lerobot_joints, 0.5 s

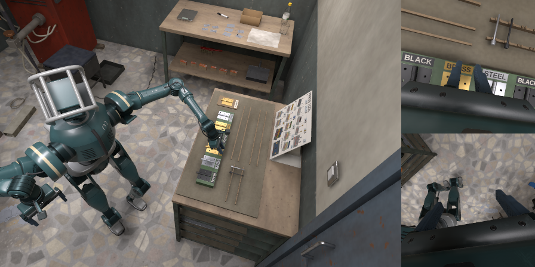R joints 19 118 16 126 -47 100 -141, 257 -328 350, 0 0 -100, 0 -100 0, 110. L joints 90 72 -104 89 -111 55 47, 538 489 83, 44 17 -88, 36 -93 0, 26. Torso joints 418. Base. Camera 888 -287 1317, -33 51 -79, 80 60 5
{"right_j1.pos": 18.9, "right_j2.pos": 118.1, "right_j3.pos": 15.5, "right_j4.pos": 125.7, "right_j5.pos": -46.8, "right_j6.pos": 100.0, "right_j7.pos": -141.2, "right_grip.pos": 100, "left_j1.pos": 89.8, "left_j2.pos": 72.4, "left_j3.pos": -103.6, "left_j4.pos": 89.3, "left_j5.pos": -110.7, "left_j6.pos": 55.2, "left_j7.pos": 46.5, "left_grip.pos": 24, "t1.pos": 418.3, "forward.pos": 0.0, "left.pos": 0.0, "turn_left.pos": 0.0}

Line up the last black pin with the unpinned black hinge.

{"right_j1.pos": 19.0, "right_j2.pos": 118.1, "right_j3.pos": 15.5, "right_j4.pos": 125.7, "right_j5.pos": -46.8, "right_j6.pos": 100.1, "right_j7.pos": -141.2, "right_grip.pos": 100, "left_j1.pos": 84.1, "left_j2.pos": 55.1, "left_j3.pos": -102.3, "left_j4.pos": 77.8, "left_j5.pos": -120.3, "left_j6.pos": 50.5, "left_j7.pos": 58.6, "left_grip.pos": 24, "t1.pos": 418.3, "forward.pos": 0.0, "left.pos": 0.0, "turn_left.pos": 0.0}
